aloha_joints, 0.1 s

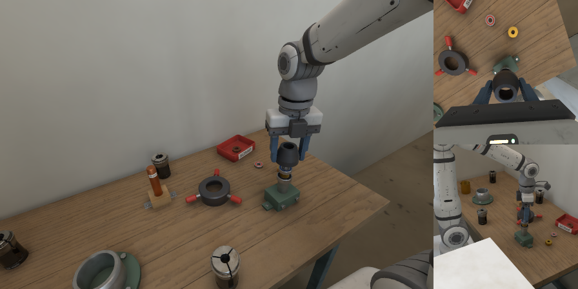R joints 5 -6 128 0 58 -163, 388 -28 160, -1 0 -100, -38 -93 0, 58. Torso joints 378. Base. Camera 67 271 468, 79 -28 -54, -38 -92 -7
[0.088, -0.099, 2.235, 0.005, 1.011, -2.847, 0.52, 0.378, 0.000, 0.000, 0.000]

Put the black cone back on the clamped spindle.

[0.087, -0.087, 2.249, 0.004, 0.986, -2.846, 0.43, 0.378, 0.000, 0.000, 0.000]
